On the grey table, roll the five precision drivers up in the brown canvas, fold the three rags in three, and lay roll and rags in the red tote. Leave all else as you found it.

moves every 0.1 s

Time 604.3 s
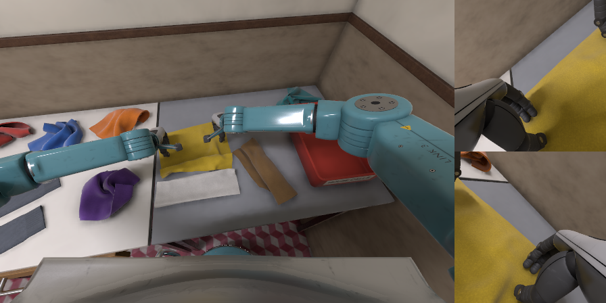C558 R495636353495600502469497595027t515526623i521568625m504569625e567562301 L447636337503600504528503404030t515475624i521431625m504430625e391572273 E500557

Ri500495499 Lt500494499i500504499m500503499
R500501501500500501500t501506499m500498500 Lt501491499i500506499
Ri500498500m500498500 Lt500494499i500504499m500503499
Rt500499501i500500501 Lt500498500i500501500
Rt500497502 Lt500501500m500501500
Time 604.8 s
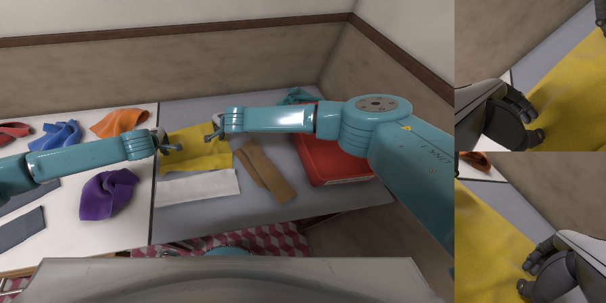C558 R495637353495600502469496595017t516533622i521564624m504566624e568563301 L447637337503600504528503404019t516469623i521436624m504434624e391572273 E500557

Rt500498501 Lt500502500
Rt500498501m500499501 Lt500503501i500498501m500500501
Rt499495501i500502500m500500501 Lt500502501m500499501
Rt499494502 Lt500498500i500501500m500500501
Rt499493502 Lt500493498i500505498m500502499
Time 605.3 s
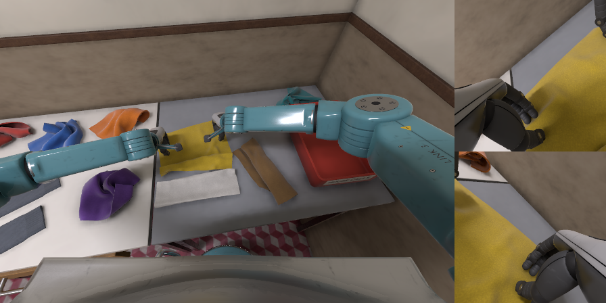C558 R495636353494600502469496595021t515530624i521566625m504566625e568563301 L447637337503600505528503404020t516469624i521435625m504434625e391572273 E500557

Lt500494499i500505499
Rt501500500 Lt500494499i500504499m500503499
Rt501505499i500498500m500499500
Rt500502500i500497500m500497500 Lt500497499i500502500m500502500
Rt500503499i500499500m500499500 Lt500497499i500502500
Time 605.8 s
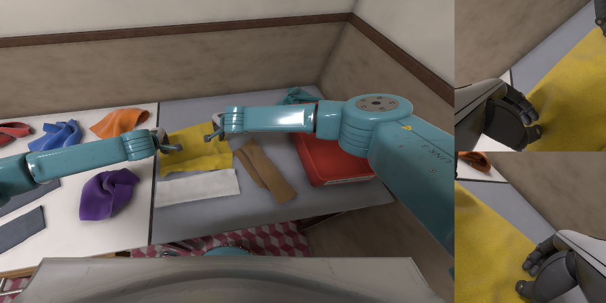C558 R495636353495600502469496595018t515531624i521564625m504564625e568563301 L447637337503600505528503404008t516462622i521440624m504437624e391572273 E500557

Rt500506498i500497499m500498499 Li500502500m500502500
Rt501510498i500495499m500498499 Lt500498500i500502500
Lt499508503i500496502m500499501
Lt500504502i500498501m500499501
Rt500503499m500498500 Lt499505502i500499501m500500501
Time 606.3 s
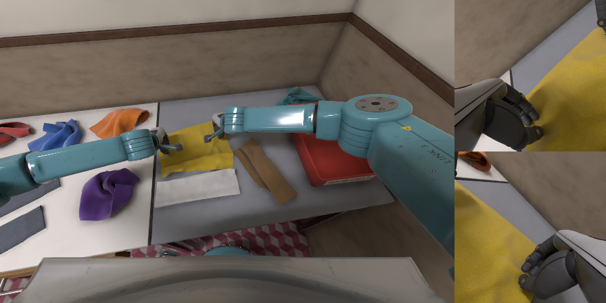C558 R495637353495600502469496595005t516541622i521559624m504562624e568563301 L447637337503600505528504404011t515464623i521439625m504438625e391572273 E500557

Rt500502499i500498499m500497500 Lm500499501
Lt500497499i500503499m500501500
Rt500501500 Lt501492498i500506498m500503499
Lt501491497i500506498
Rt500501500
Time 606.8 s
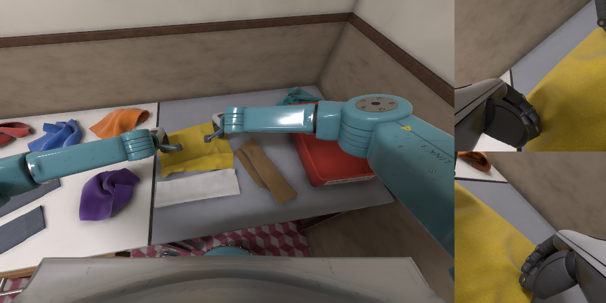C558 R495637353495600502469496595001t516542622i521558623m504559624e568563301 L447637337503600504528503404000t516458622i521445624m504440624e391572273 E500557

Lt500497499
Rt500502500i500499500m500499500
hold
Lt500498500m500501500
Ri499498500m500499500
Rt500502499m500498500 Li500502500
R500500500 L500499500m500501500
R500497500t500503499 L500496500t500497499i499503499
R500494500i500497499 L500493501m500502500
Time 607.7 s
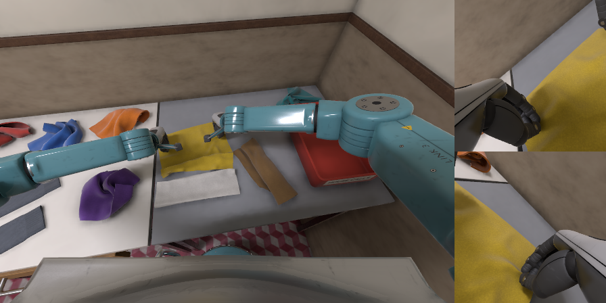C558 R495636353495600502469496595000t516543622i520557624m504557624e568562301 L447636337503600504528503404000t515457622i521446624m504442624e391572273 E500557

R500492500 L500492501
R500491500e501491502 L500492500e498493502
R500491500m500499500 L500492500t500505503i501497502m500500501
R500492500 L500492500t500502503i501500502m500503501
R500495500 L500495500t500501502
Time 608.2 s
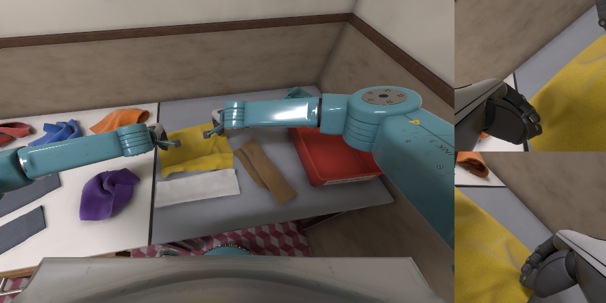C558 R495632353495600502469496595000t516544622i521557624m504556624e569559302 L447632337503600505528504404001t515459624i521444625m504443625e390570273 E500557

L500498500t500497500i500505500m500505500
Lt500498500i500503500m500501500
Lt500495498i500504498m500501499
Lt501490497i499506498m500502499
Lt501488496i499507497m500503499
R500500500 L500500500t501496499i499503499m500501500
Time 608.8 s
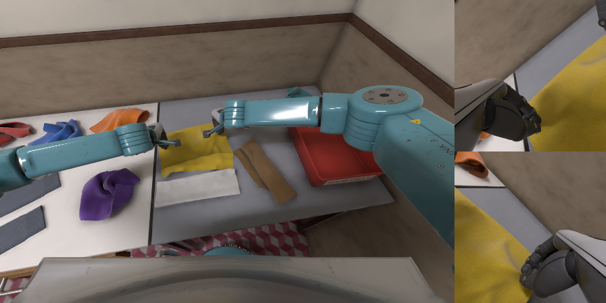C558 R495631353495600502469496595000t516544622i521557624m504556624e569559302 L447631337503600505528503404000t515456624i521447626m504447625e390569273 E500557

Li500503499
hold
Lt501497499
hold
hold
hold
hold
Li500502499
Lt501497499
hold
hold
hold
hold
Li499503499
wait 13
R500501500t500501500i500498500 L500501500t500499499i500502499m500499500
R500502500t500496501i500501500m500502500 L500502500t500502500i500500499
R500502500t499490502i501504501m500505501 L500502500500499500500t500510500i500493500m500493500
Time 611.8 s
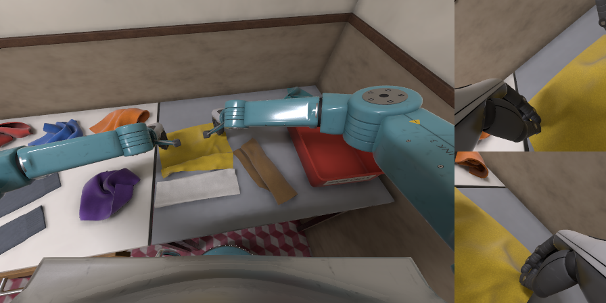C558 R495632353495600502469496595000t516543622i521556624m504556624e569559302 L447632337503600505528503404000t514457624i521447625m504447625e390570273 E500557

R500502500t499489502i501505501 L499502500500498500500t500506500i500497500m500497500
R500502500t499489502i500507502m500506501 L499502500t501509500i500493500m500493500
R501502500t500494501i500504501m500503500 L500502500t501503500i500498500m500497500
R501502500t500494500i500506500m500506500 Lt501508500i500493500m500492500
Rt500498500i500501500m500502500 L500502499t500503500i500497500m500497500
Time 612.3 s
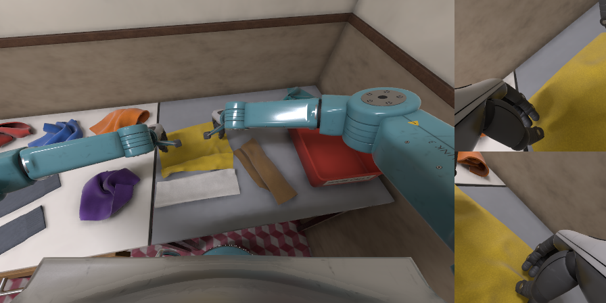C558 R495633353495600502469496595019t515530624i521564625m504564625e569560302 L446633337503600505530503405012t515467624i521440625m504439625e391570273 E500557

R500502500t500494500i500506500m500506500 L500502499t500508500i500492500m500493500
R500502500t500497500i500502500m500502500 L499502500t500503500i500497500m500498500
R500502500t500493500i500507500m500506500 L500502500t500508500i500493500m500493500
R500502501t500498500i500502500m500502500 L500502500t500502500i500498500m500497500
R500502500t500493500i500507500m500507500 L500502500t500507500i500493500m500492500
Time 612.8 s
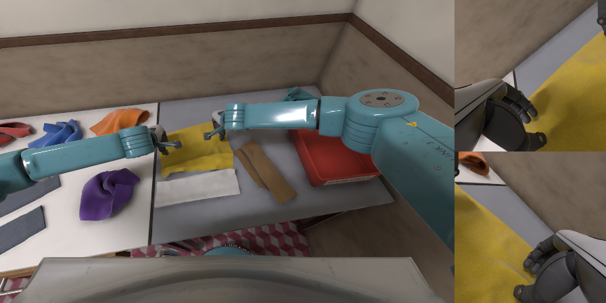C558 R495634353495600502469496595032t515524624i521571625m504570625e568561302 L446634337503600505530503405029t515475624i521431625m504431625e391571273 E500557

R500502500t500498500i500502500m500502500 L499502500t500503500i500497500m500497500
R501502500t501494500i500505500m500505500 L499502500t500507500i500493500m500493500
R501503500 L499503500
R500504500 L500505500
R500506500 L500506499
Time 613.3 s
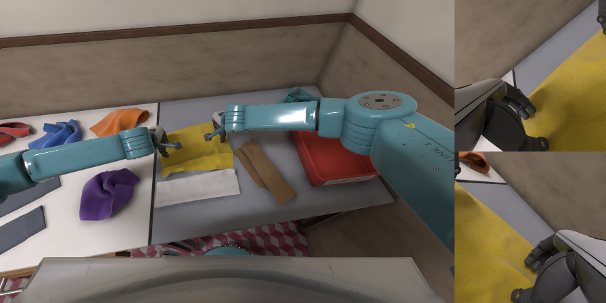C558 R495635353495600502469496595043t515518624i521576625m504576625e568562302 L446635337503600505530503405043t515482624i521424625m504424625e391571273 E500557

R500506500 L500506500
R500505500 L500505500
hold
hold
hold
Rt500503500i500498500m500499500 Lt501499500
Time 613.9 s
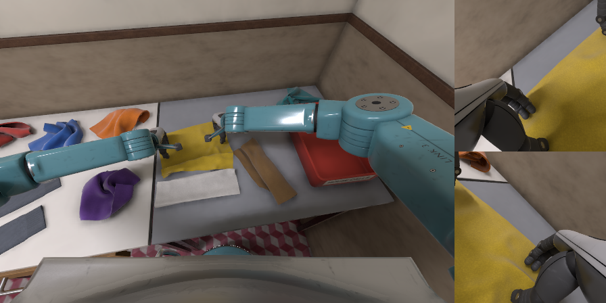C558 R495637354495600502469497595044t515517624i521576625m504576625e568562302 L446637337503600504530503405044t514482624i521424625m504423625e391572273 E500557

Rt500507500i500496500m500498500 Lt501494500i500503500m500501500
Rt500501500i500499500m499500500 Lt501497500m500504500
Rt500505500i500498500m500498500 Lt501497500i500502500m500501500
Rt500501500 Lt500500501i500501500m500501500
Rt500503500i500497500m500499500 Lt500499500
Rt501507499i500495499m500498499 Lt501495500i500503500m500502500
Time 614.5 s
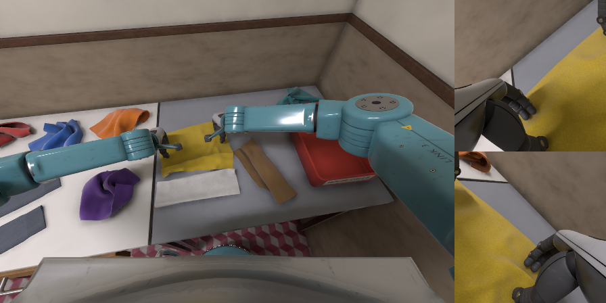C558 R495637354495600502468497595038t515520624i521573625m504574625e568562302 L446637337503600504530503405039t515480624i521426625m504425625e391572273 E500557

Rt500500501i500501500m500499500 Lt501500500i500500501m500500501
Rt500499500i500499500 Lt501496500i500502500m500501500
Rt500502500i500498500m500499500 Lt500499500m500502500
Rt500499500i500499500m500499500 Li500503499m500501499
Rt500502500i500499500 Lt501495499i500504499m500502499
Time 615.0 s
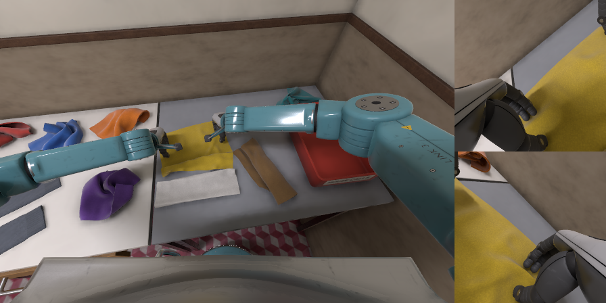C558 R495637354494600502468497595032t515523624i521569625m504572625e568562302 L446637337503600504530503405035t515478624i521429625m504427625e391572273 E500557

Rt500499500i500502500 Lt501491498i500506499m500503499
hold
Ri500499500 Lt500494499i500504499
Rt500504500i500496500m500499500 Lt500496500i500503500m500502500
Rt501508499i500494499m500498500 Li500503500m500502500
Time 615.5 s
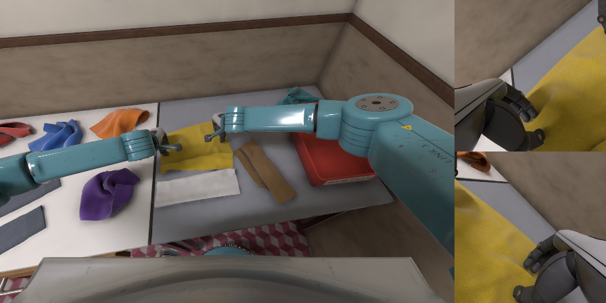C558 R495637353494600502468497595032t515523624i521569625m504572625e568562301 L446637337503600505530503405021t516469622i521435624m504430624e391572273 E500557

Rt501510499i500494499m500497500 Lt500497500m500502500
Rt501508499i500495499m500497500 Lt500497500i500503500m500503500
Rt500506499i500496499m500497499
Rt500504499i500497499m500497499 Lt500499500
R500502500t500502500i500498500m500497500 Lt500502501m500501501
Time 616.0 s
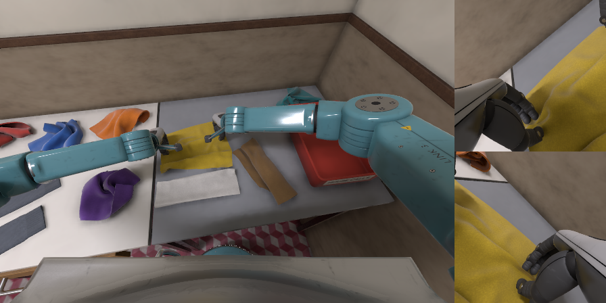C558 R495637353494600502469496595017t516533622i521562624m504568624e568563301 L446637337503600505530503405015t516466622i521439624m504434624e391572273 E500557

Li500499501
Rt500502500i500498500m500498500 Lt499503501i500498501
Rt500503500i500497500m500498500 Lt499505502i500497501m500501501
Rm500498500 Lt500501501i500501500
Rt500503500i500497500m500498500 Lt500496500i500504499m500501500
Rt499501500i500499500m500498500 Lt500496499m500501499
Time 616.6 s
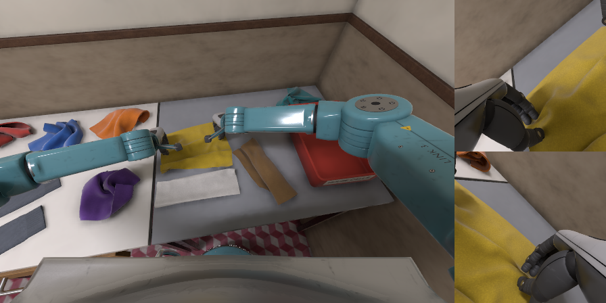C558 R495637354494600502469496595009t516537622i521558624m504564624e568563301 L446637337503600505530504405016t516467624i521437625m504435625e391572273 E500557

Rt499499500 Lt500498500i500502500
Rt499497501i500501501m500499501 Lt500501500
Rt499496501i500502501 Lt500502501i500499501m500500501
Lt500503501
hold
Rt500497501
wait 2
Ri500501500
Lm500501500
Rt500499500i500499500 Lt499503501m500502500
Rt500503499i500497499m500499499 Lm500503500
Rt500507498i500494498m500497499 Lt499504501
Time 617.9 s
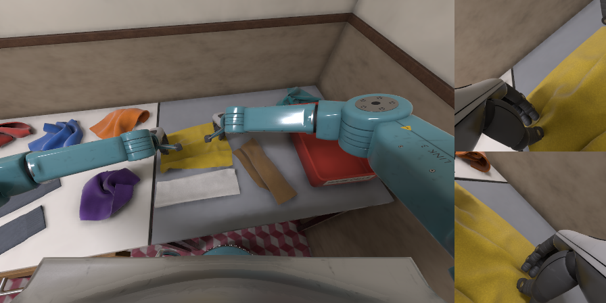C558 R495637354494600502469496595011t516535623i521559625m504562625e568563301 L446637337503600505530504405011t515465624i521439625m504438625e391572273 E500557

Lt499503501i500501500
Rm500498500 Lt500501500
Lt500496499i500504499m500501500
Lt501492498i500506498m500502499
Lt501492498i499506498
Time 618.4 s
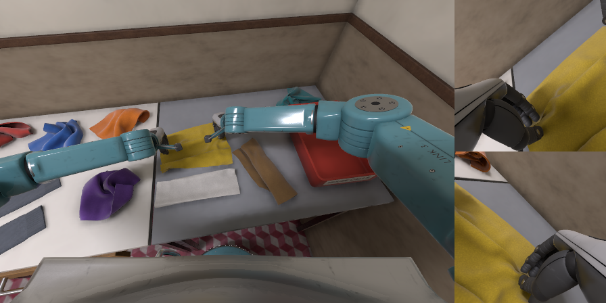C558 R495637354494600502469496595004t516539622i521556624m504561624e568563301 L446637337503600505530504405006t515463623i521443625m504440625e391572273 E500557

Lm500502499
Lt500496499
Rt500503500
Lt501496499i500504499m500501500
Ri499498500m500498500
Ri499497500 Lt501496499m500502500
Rt500503499
Rt500504499i500496499m500498500 Lt501495499i500505499
R501501500m500498500 L500500500
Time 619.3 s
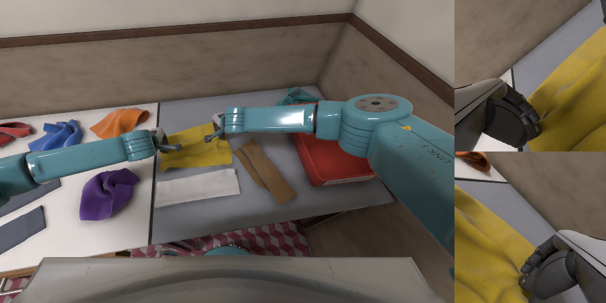C558 R495637353494600502469496595003t515540623i521555624m504559624e568563301 L446637337503600505530504405001t515460623i521444624m504443624e391572273 E500557

R501499500t501505499i500496499 L500498500
R500495500 L500495500t501494498i500505498m500502500
R500492500i500495499m500498500 L500492500i500505498
R500491500t500505498m500498499 L500490501
R500491500 L500490501i499505498m500502499
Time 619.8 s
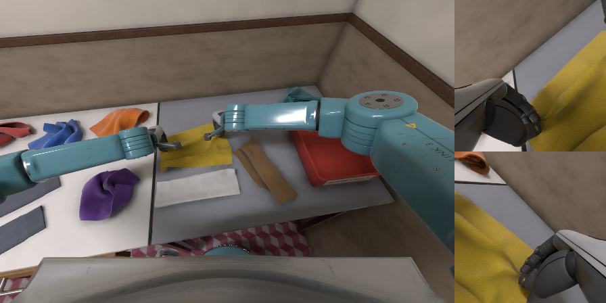C558 R495634353494600502468496595000t516541623i521555625m504557625e569561302 L446634337503600505530503405000t515458623i521445625m504444625e391571273 E500557

R501492501i499495498m500498499 L500492500
R500493501 L500494500
R500496500 L500496500
hold
hold
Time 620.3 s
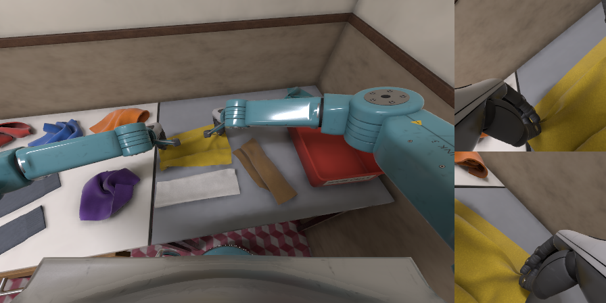C558 R495631353495600502469496595000t515541623i520555625m504556624e570560302 L446631337503600505530503405000t515458623i521445625m504445624e390570273 E500557

R500497500 L500497500
R500493499 L500494500
R500490499e502491502 L500490501500501500500
R500488499 L500487501
R500486498500501500500 L500485501500501500500
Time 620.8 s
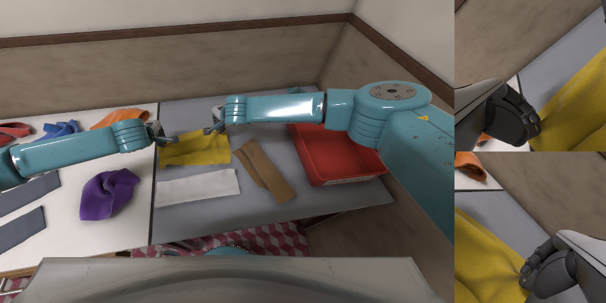C558 R495627353494600502469496595000t515541623i520555625m504556624e570557303 L446627337503600505529504404000t515458623i521445625m504445624e389568273 E500557

R501485498 L500485500500502500500
R501484499499501500500 L500484501e496490502
R501483499 L499484501500501500500
R500484499500501500500 L500483501500502500500
R500484499 L500483501
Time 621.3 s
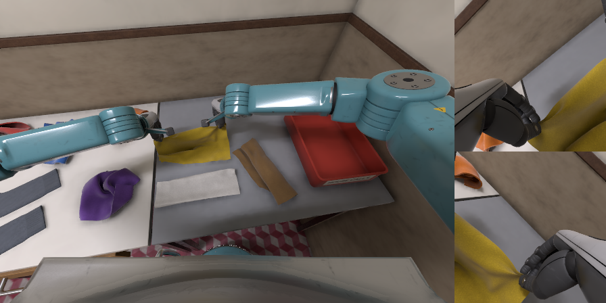C558 R496619352495600502470497595000t515541623i520555625m504556624e573552303 L446619337503600505526504404000t515458623i521445625m504445624e388564274 E500557

R500483499500501500500 L500484502500502500500
R500484500500502499500 L500484502
R500484500e500488502 L500484502499501500500
R500484500500501500500e501488502 L499484502500502500500
R501484500499502500500e501490501 L499484502500502500500
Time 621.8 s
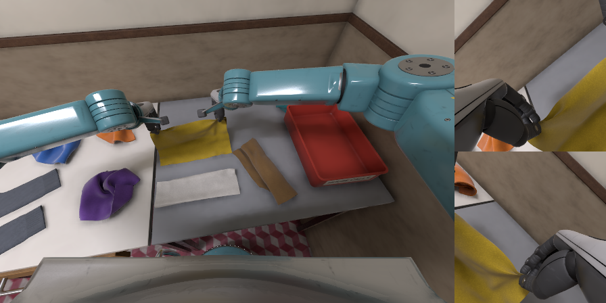C558 R496610352495600502473496596000t515541623i520555625m504556624e573547304 L446610338503600504523504403000t515458623i521445625m504445624e386560274 E500557

R500484500e502491500 L500483503500502500500
R500484500500501500500e501490501 L500483503
R500484501500502500500 L499484503500501500500
R500484500500502500500 L499484504500502500500
R500483500500502500500 L500484504500502500500
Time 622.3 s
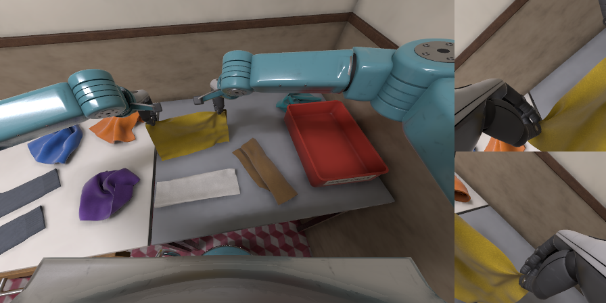C558 R496601352495600502476497597000t515541623i520555625m504556624e574542305 L445601340503600504520504402000t515458623i521445625m504445624e386556275 E500557

R501484500500502500500 L500484504500502500500
R500483500500502500500 L500484504500502500500
R500483500500502500500 L499484505500502500500e499489502
R499484500500502500500 L499484505
R500485500500502500500 L499485505500502500500
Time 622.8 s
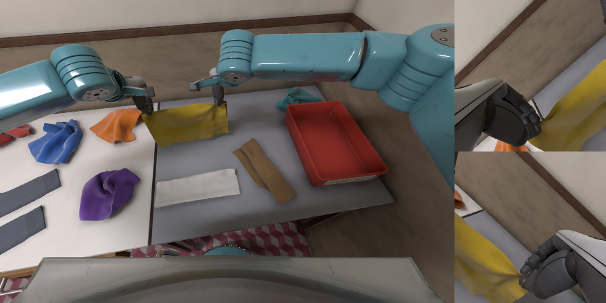C558 R496593352495600502479497598000t515541623i520555625m504556624e574538305 L445592342504600504517504402000t515458623i521445625m504445624e386552276 E500557

R500487500500502500500 L499487504
R500490500 L499490503500501500500
R500492500500501500500 L500492502500501500500
L500495502
L500498501
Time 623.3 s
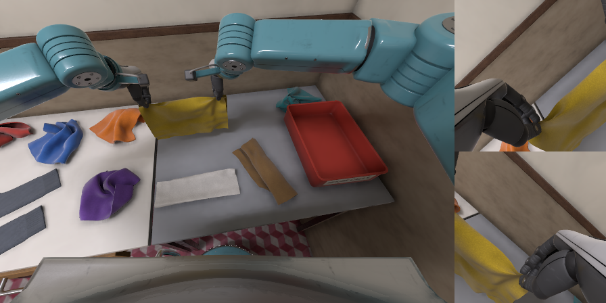C558 R496588352495600503482497598000t515541623i520555625m504556624e573535305 L445587344504600504515503401000t515458623i521445625m504445624e386550277 E500557

R500500500
hold
hold
hold
hold
